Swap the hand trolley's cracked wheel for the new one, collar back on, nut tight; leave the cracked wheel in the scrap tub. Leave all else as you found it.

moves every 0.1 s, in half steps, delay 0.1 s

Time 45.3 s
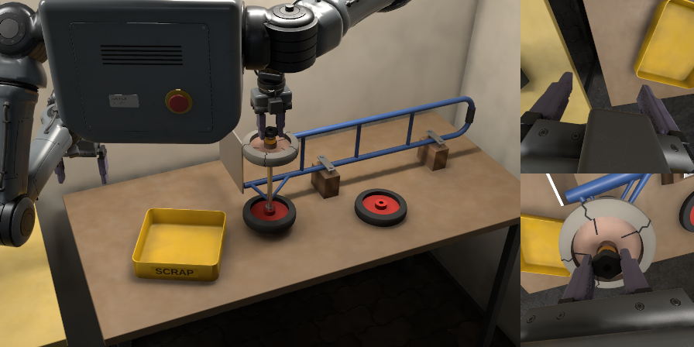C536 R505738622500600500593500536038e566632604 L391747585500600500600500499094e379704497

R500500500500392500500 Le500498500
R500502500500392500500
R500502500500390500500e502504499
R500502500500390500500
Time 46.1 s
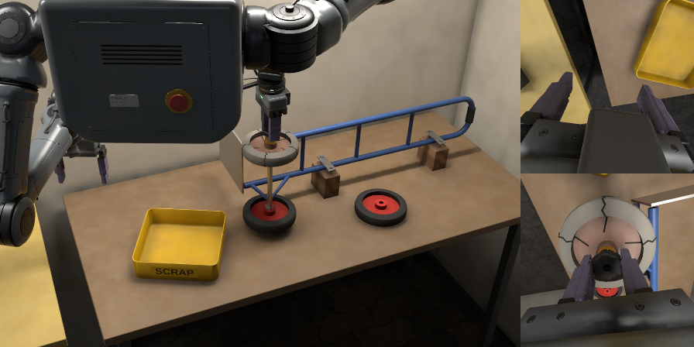C536 R505737622500600500456500590038e564628606 L391747585500600500600500499094e379704497

R500500500500464500510
R500500500500486500500
hold
hold
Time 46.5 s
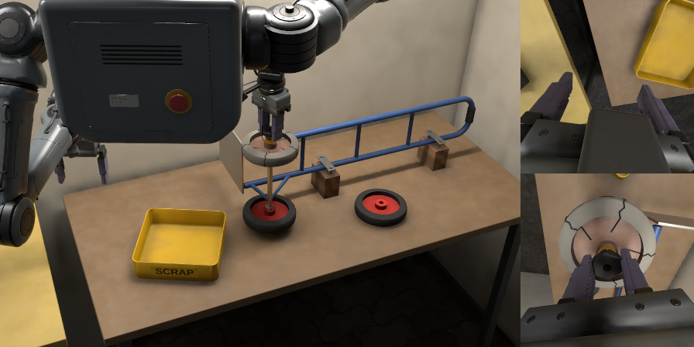C536 R505737622500600500434500575041e564627606 L391747585500600500600500499094e379704497

hold
hold
R500500500500502500500
R500500500500516500500
R500500500500536500500
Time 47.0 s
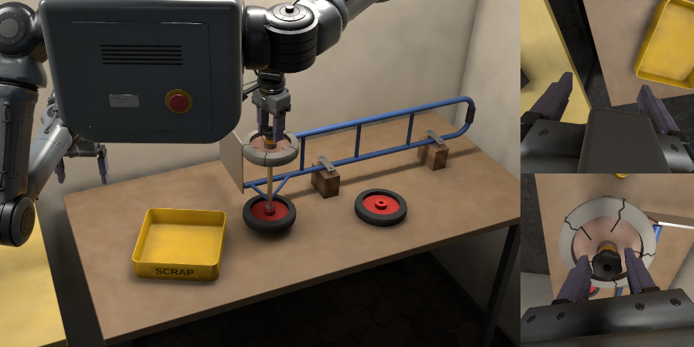C536 R505737622500600500436500577048e564627606 L391747585500600500600500499094e379704497

R500500500500568500500e505506497
R500500500500596500500
R500500500500606500500
R500502500500608500500e506512494
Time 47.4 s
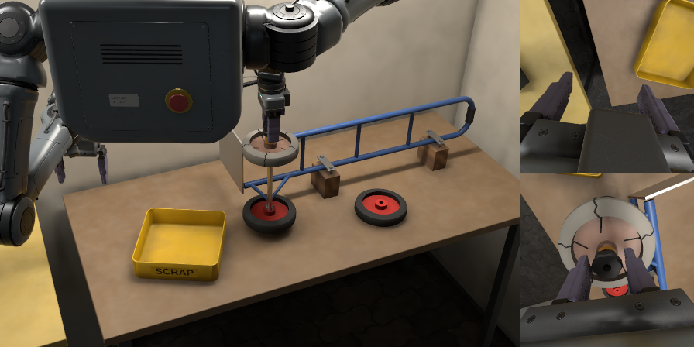C536 R505737622500600500489500599048e565629605 L391747585500600500600500499094e379704497

R500500500500608500500
R500500500500608500500
R500500500500610500500
R500500500500610500500e505510497
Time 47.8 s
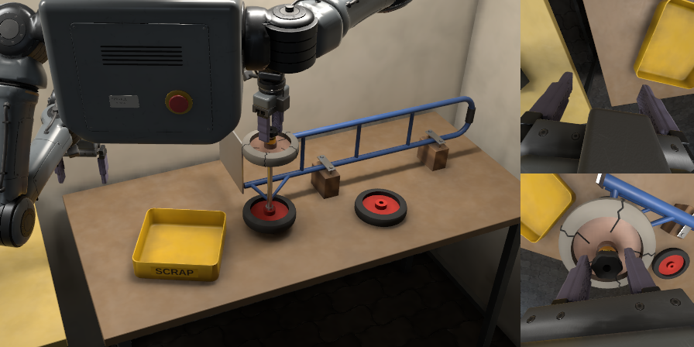C536 R505738622500600500566500575048e566632604 L391747585500600500600500499094e379705497

R500500500500608500500
R500500500500608500500
R500500500500608500500
R500500500500608500500e501510497
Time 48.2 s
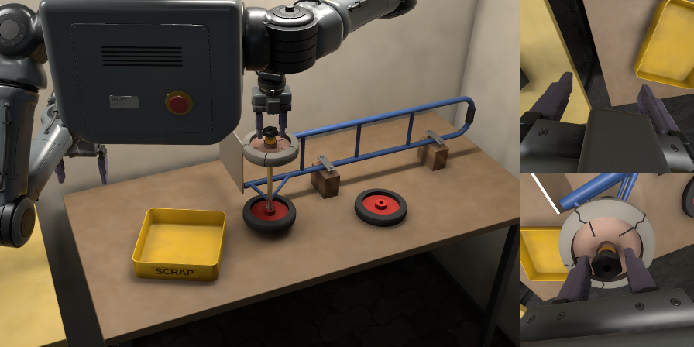C536 R505737622500600500599500512048e568635603 L391747585500600500600500499094e379705497

R500500500499610498500
R500500500500610500500
R500502500500608500500
R500500500500608500500e501510497
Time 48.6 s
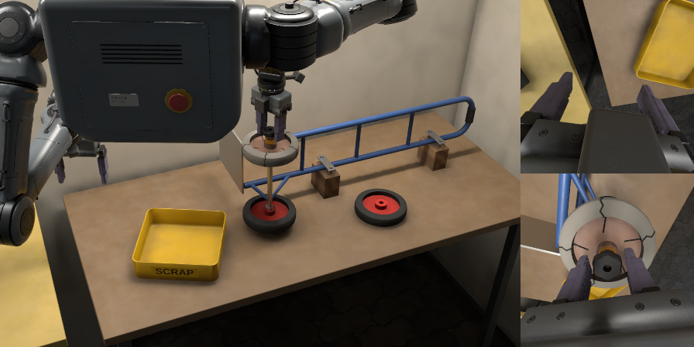C536 R505738622500600500568500427048e569638602 L391747585500600500600500499094e379704497

R498500501500608500500
R500500500500608500500
R502500499500610500500e501510497
R500500500500610500500
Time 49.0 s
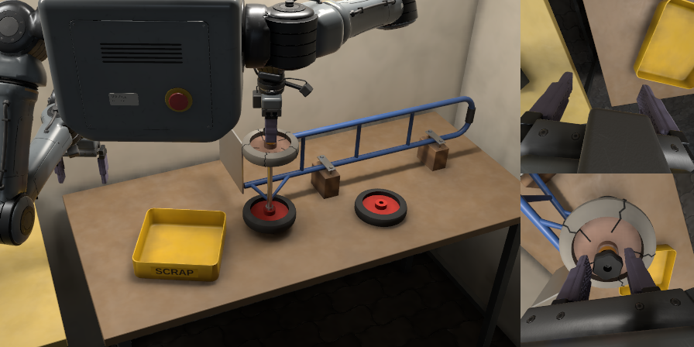C536 R505738622500600500491500400048e569641601 L391747585500600500600500499094e379703496

R500500500500608500500e501494502
R500500500498608501500e496488505
R500498500498608501500
R500500500500602500482
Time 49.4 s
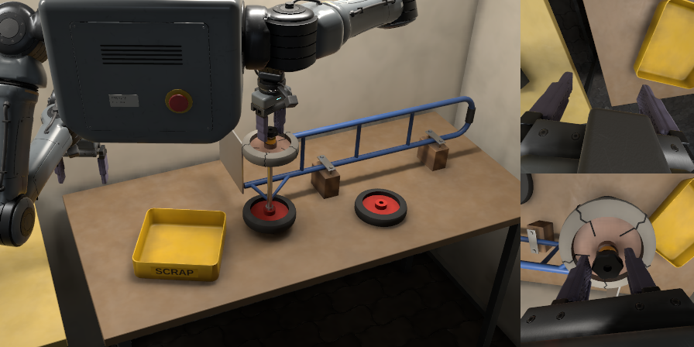C536 R505738622500600500427500432048e569640601 L391747585500600500600500499094e379704497

R500502500500570500500e502502499
R500500500500534500500
R500498500500514500500
R500500500
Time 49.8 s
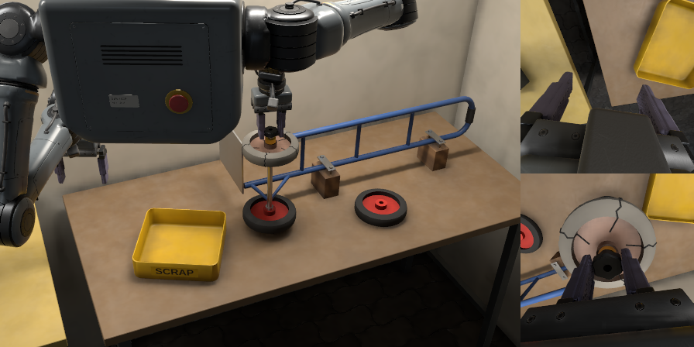C536 R505738622500600500402500479040e569641601 L391747585500600500600500499094e379704497

hold
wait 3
R500500500500482500500
R500498500500462500500
R500498500500432500500
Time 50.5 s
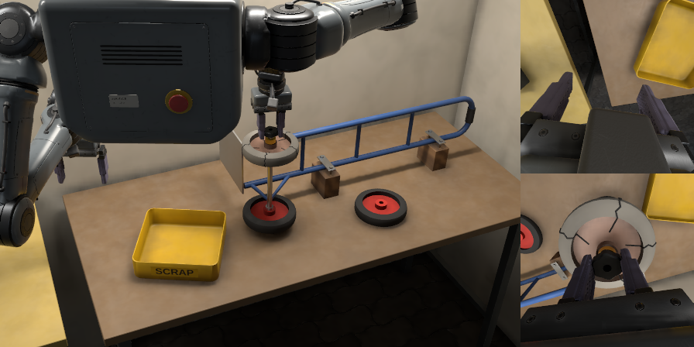C536 R505738622500600500403500476038e569641601 L391747585500600500600500499094e379704497

R500498500500404500500
R500498500500394500500e498488504
R500498500500392500500
R500500500500392500500e494486506
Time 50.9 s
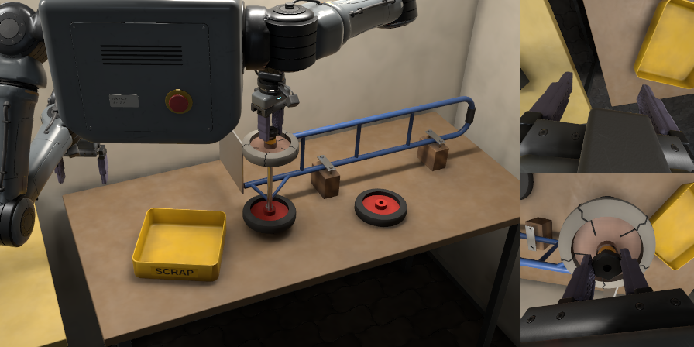C536 R505738622500600500430500429038e569640601 L391747585500600500600500499094e379704497

R500500500500390500500
R500500500500390500500
R500500500500392500500e494486506
R500500500500392500500 Le500504500
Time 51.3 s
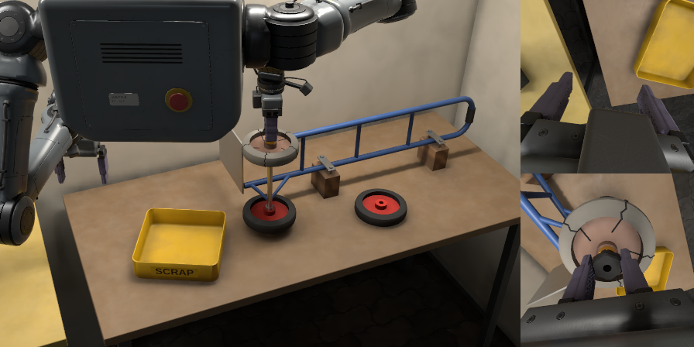C536 R505737622500600500516500401038e568637602 L391747585500600500600500499094e379704496

R500500500500390500500
R500500500500390500500e496486505
R500500500500392500500
R500500500500392500500
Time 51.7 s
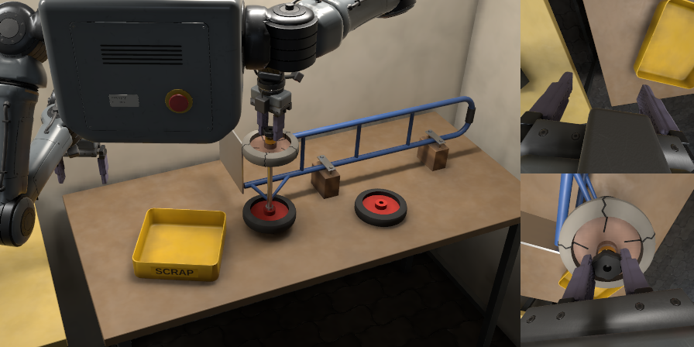C536 R505737622500600500584500446038e567634604 L391747585500600500600500499094e379704497

R500500500500390500500e494484506
R500500500500390500500
R500500500500392500500
R500500500500392500500e493484504
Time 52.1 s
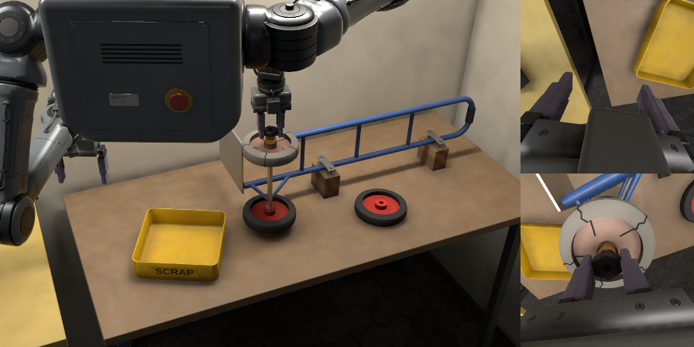C536 R505737622500600500596500526038e566631605 L391747585500600500600500499094e379704497

R500500500500390500500 Le500504500
R500500500500390500500e500502500
R500500500500392500500
R500500500500392500500
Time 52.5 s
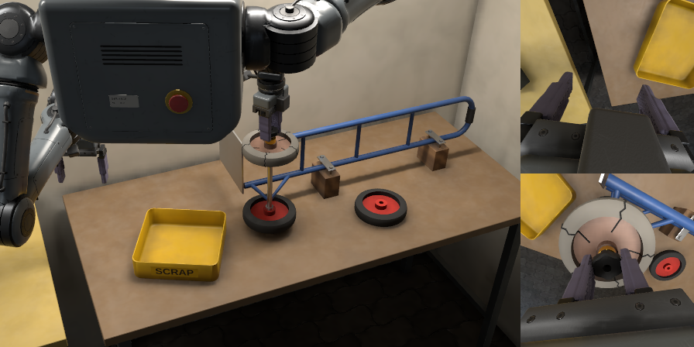C536 R505737622500600500545500589038e565629605 L391747585500600500600500499094e379704497

R500500500500390500500
R500500500500390500500e505506497
R500500500500398500500
R500500500500430500500
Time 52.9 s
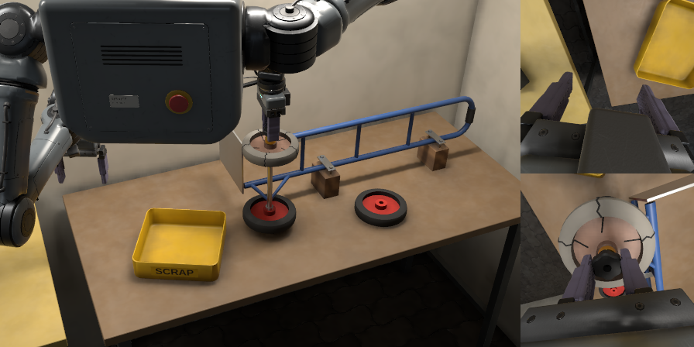C536 R505737622500600500464500593038e565629605 L391747585500600500600500499094e379704497

R500500500500466500510
R500500500500486500500
hold
hold
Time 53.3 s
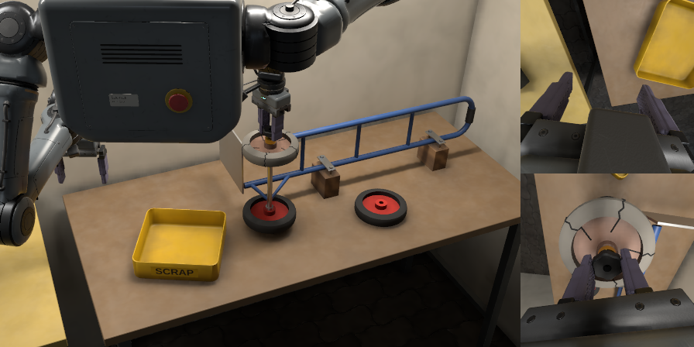C536 R505737622500600500435500576038e565628605 L391747585500600500600500499094e379704496

hold
hold
R500500500500504500500
R500500500500518500500
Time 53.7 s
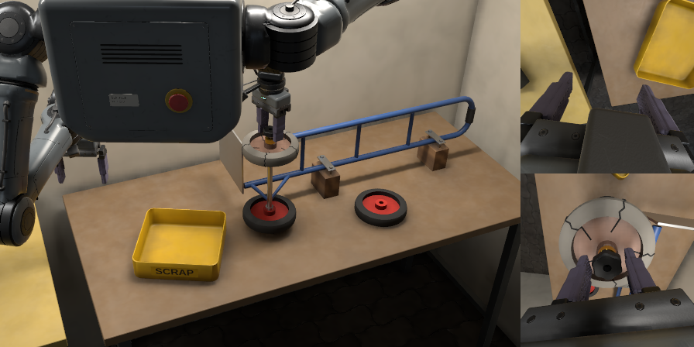C536 R505737622500600500434500575048e565628605 L391747585500600500600500499094e379704496

R500500500500536500500
R500500500500566500500
R500500500500594500500
R500500500500606500500e505512497 Le500502500
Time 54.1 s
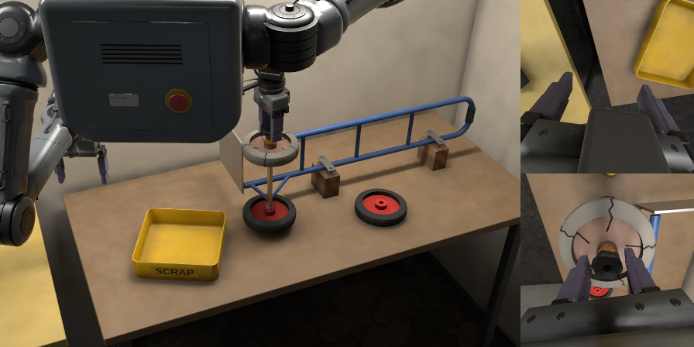C536 R505737622500600500451500587048e566630605 L391747585500600500600500499094e379704496

R500500500500610500500
R500500500500610500500
R500500500500608500500e505510497
R500500500500608500500
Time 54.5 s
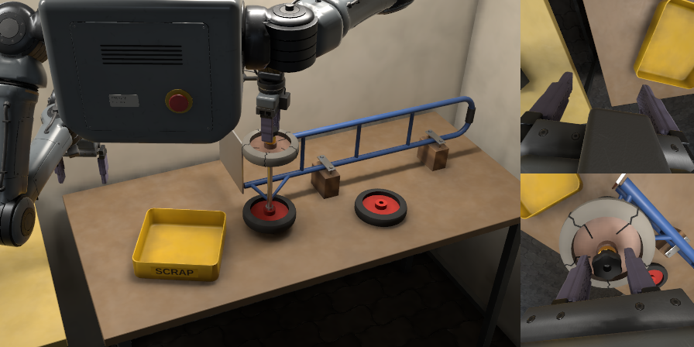C536 R505737622500600500540500592048e567633604 L391747585500600500600500499094e379704497

R500500500500608500500
R500500500500608500500
R501500502500608500500e502512496
R500500500500610500500
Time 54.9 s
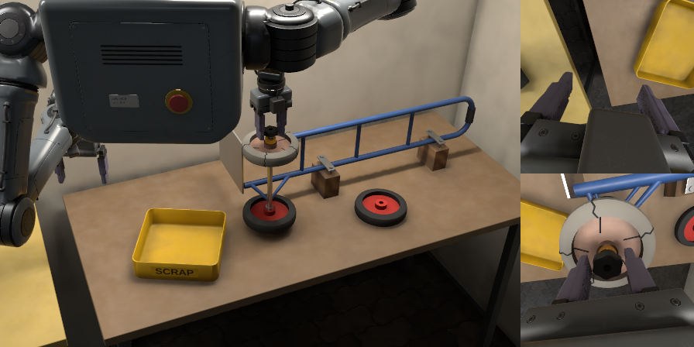C536 R505737622500600500595500532048e568636603 L391747585500600500600500499094e379704497

R500500500500610500500
R500500500500608500500e501510497
R500500500500608500500
R500500500500608500500
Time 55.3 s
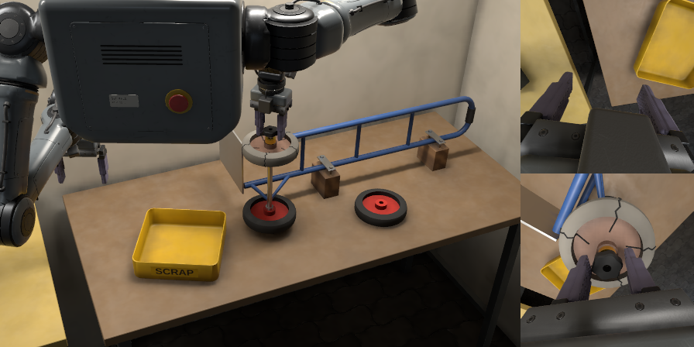C536 R505737622500600500587500451048e569639602 L391747585500600500600500499094e379704497

R502502499500608500500e502510496
R500500500500610500500
R500500500500610500500e497498502
R500500500500608500500e496488505
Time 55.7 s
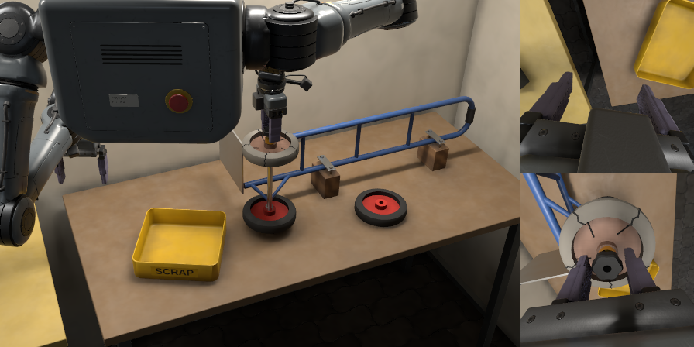C536 R505737622500600500522500403048e570641601 L391747585500600500600500499094e379704497

R498500501500608500500
R500500500500608500500
R500500500500610500500e502504499
R500500500498610501500e498488504
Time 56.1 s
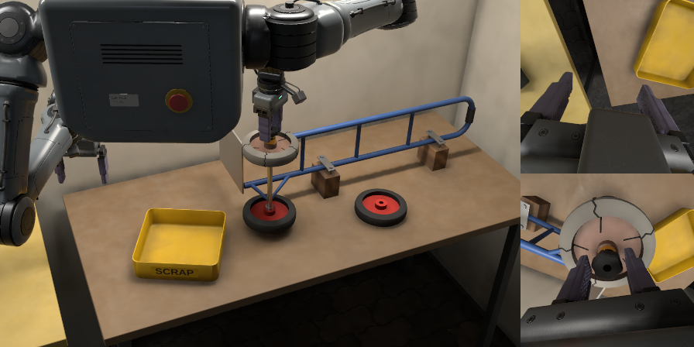C536 R505737622500600500452500412048e569641601 L391747585500600500600500499094e379704497

R500498500500602500482
R500500500500570500500e498498501
R499502498500534500500
R500500500500512500500
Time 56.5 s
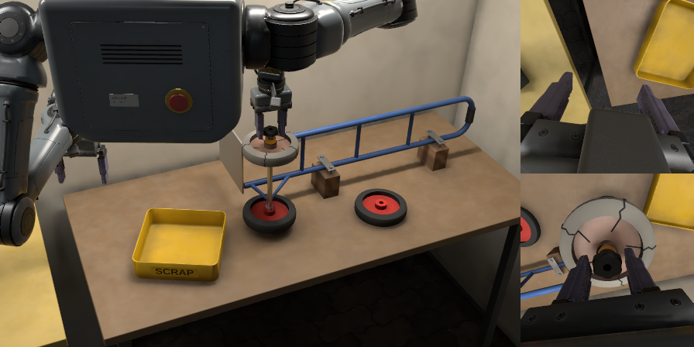C536 R505737622500600500403500475048e569640601 L391747585500600500600500499094e379704497

hold
hold
hold
hold
R501498502500484500500
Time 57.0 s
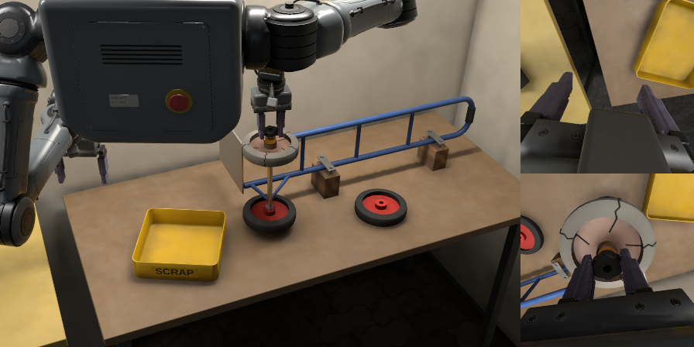C536 R505737622500600500402500481038e569640601 L391747585500600500600500499094e379704497

R501498502500462500500
R500498500500434500500
R500498500500408500500e498488504
R500498500500396500500
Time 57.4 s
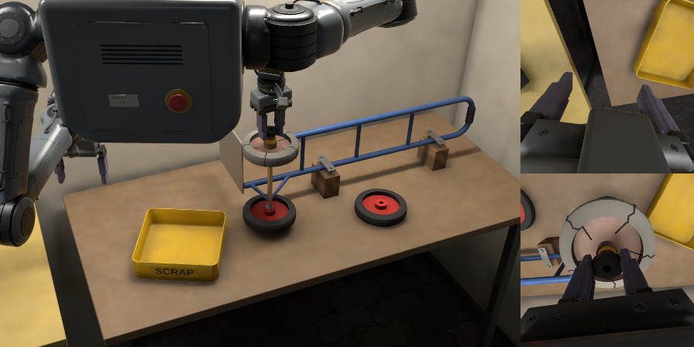C536 R505737622500600500416500445038e569640601 L391747585500600500600500499094e379704497

R500498500500394500500
R500498500500394500500e496484505
R500498500500394500500
R500498500500396500500
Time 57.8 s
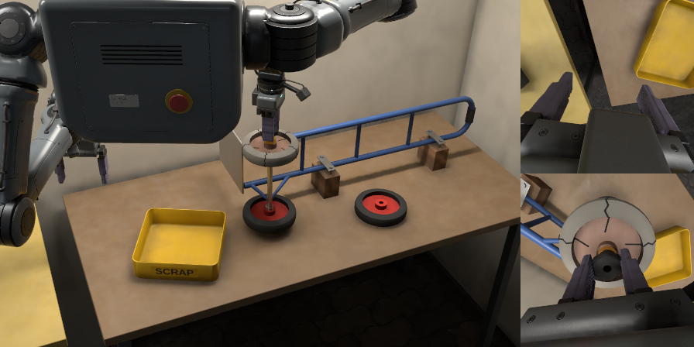C536 R505737622500600500482500402038e568637602 L391747585500600500600500499094e379704497

R500498500500396500500e498484504
R500498500500394500500
R500498500500394500500
R500500500500500500500
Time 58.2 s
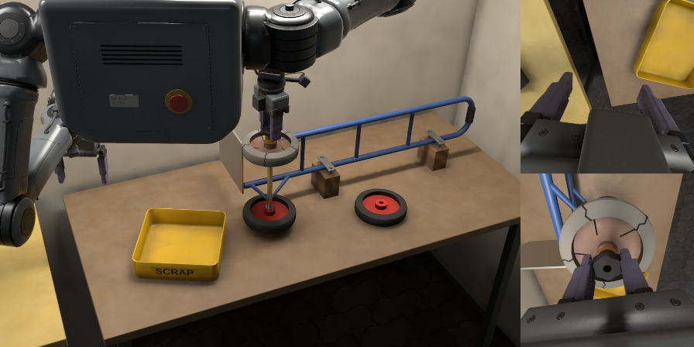C536 R505737622500600500550500414038e567634603 L391747585500600500600500499094e379704497

hold
hold
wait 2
R500500500500498500500
R500500500500484500500e498488504 L500502500
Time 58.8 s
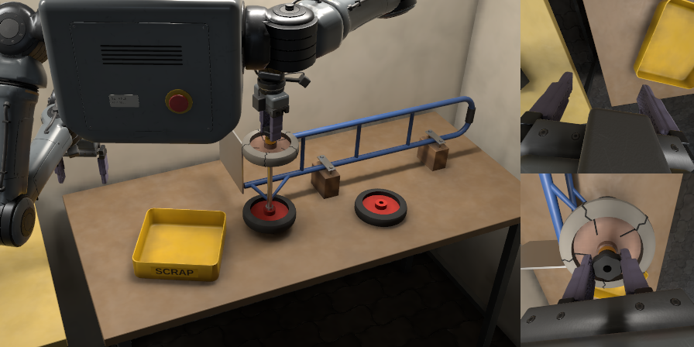C536 R505737622500600500550500414038e568635603 L391747585500600500600500499094e379704497

R500500500500464500500 L500504500
R500500500500438500500 L500510500
R500500500500416500500 L500514500
R500500500500406500500 L500516500
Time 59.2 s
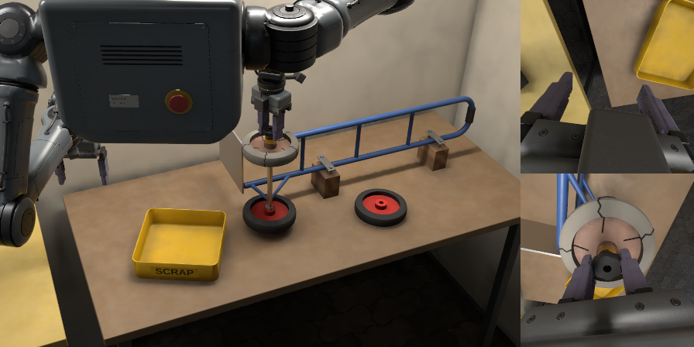C536 R505737622500600500578500437038e567633604 L391749585500600500600500499094e379704496

R500500500500404500500e494486506 L500518500e502498499
R500500500500404500500 L500520500
R500500500500406500500 L500522500
R502500499500404500500e491488505 L500522500
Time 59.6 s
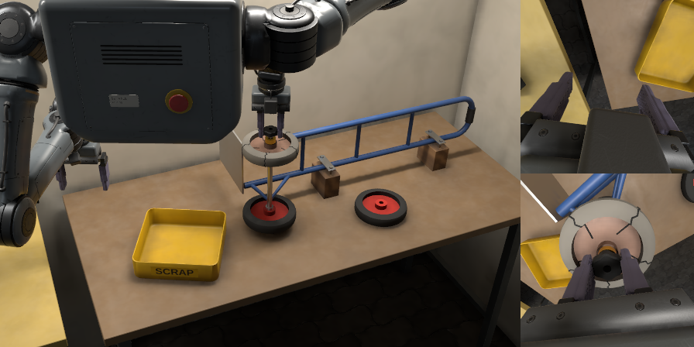C536 R505737622500600500600500496038e566630605 L391752585500600500600500499094e379704496

R502500499500404500500 L500522500
R502500499500404500500e498496501 L500520500
R502500499500404500500e503504498 L502518499
R502500499500404500500 L502518499
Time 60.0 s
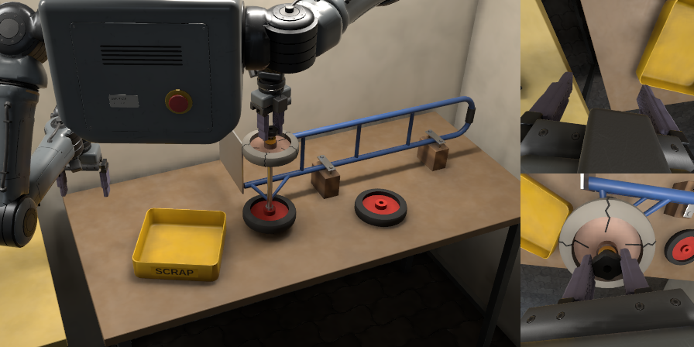C536 R505737622500600500577500564038e565628605 L391757585500600500600500499094e380704496

R502500499500404500500 L500516500
R502500499500404500500e502500499 L500510500
R502500499500410500500e507506496 L502506499
R502496499500438500500 Le500504500
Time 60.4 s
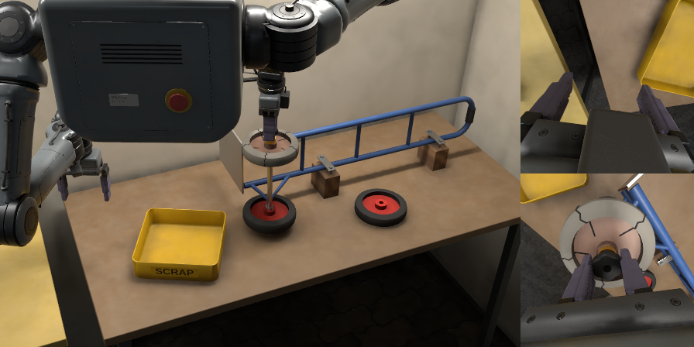C536 R505737622500600500505500600038e565628605 L391760585500600500600500499094e381704495

R501494502500468500500
R501494502500488500500
hold
hold
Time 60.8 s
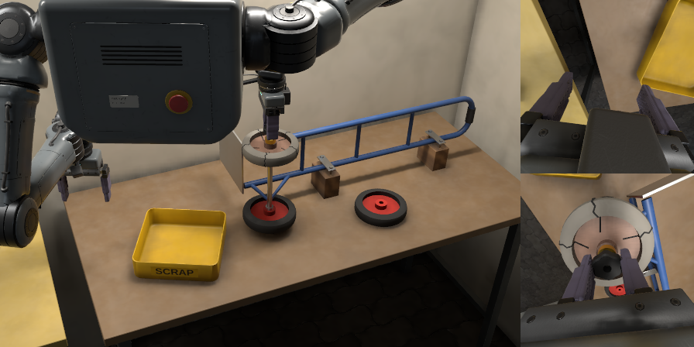C536 R505736622500600500482500598038e566629605 L391761585500600500600500499094e381704495

R502482499499500498490
R502464499
R509448499500504500500 L501500502
R521442497500508500500
